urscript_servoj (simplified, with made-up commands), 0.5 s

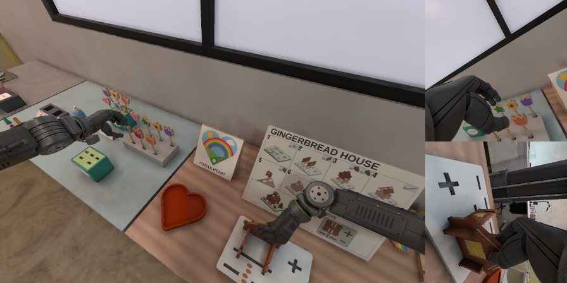R joints 44 59 -78 109 110 -61 -145, 335 -138 101, 25 56 -79, -95 32 -7, 3, tips 13 28 105, 18 44 106, 3 44 105, -10 41 103, -23 41 92. L joints 82 85 -95 114 46 -22 58, 542 341 301, 38 -25 -89, -92 3 -40, 29, tips 13 -18 104, 18 -60 105, 4 -60 105, -11 -60 102, -23 -62 92. Torso joints 889. Base. Camera 133 8 700, 69 6 -72, 9 -100 0
right: servoj([0.7622, 1.0346, -1.3600, 1.9042, 1.9123, -1.0675, -2.5311])
right: rq_move(245)
right: set_thumb([0.013, 0.028, 0.105])
right: set_index([0.018, 0.044, 0.106])
right: set_middle([0.003, 0.044, 0.105])
right: set_ring([-0.010, 0.041, 0.103])
right: set_little([-0.023, 0.041, 0.092])
left: servoj([1.4237, 1.4879, -1.6496, 1.9897, 0.7945, -0.3806, 1.0154])
left: rq_move(164)
left: set_thumb([0.013, -0.018, 0.104])
left: set_index([0.018, -0.060, 0.105])
left: set_middle([0.004, -0.060, 0.105])
left: set_ring([-0.011, -0.060, 0.102])
left: set_little([-0.023, -0.062, 0.092])
set_torso([0.889])
set_base([0.000, 0.000, 0.0000])

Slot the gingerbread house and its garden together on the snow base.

right: servoj([0.7581, 1.0303, -1.3595, 1.8964, 1.9106, -1.0670, -2.5355])
right: rq_move(255)
right: set_thumb([0.013, 0.044, 0.100])
right: set_index([0.017, 0.034, 0.102])
right: set_middle([0.003, 0.043, 0.104])
right: set_ring([-0.010, 0.038, 0.101])
left: servoj([1.4239, 1.4871, -1.6496, 1.9886, 0.7953, -0.3807, 1.0147])
left: rq_move(163)
left: set_little([-0.023, -0.063, 0.092])
set_base([0.000, 0.000, -0.0001])
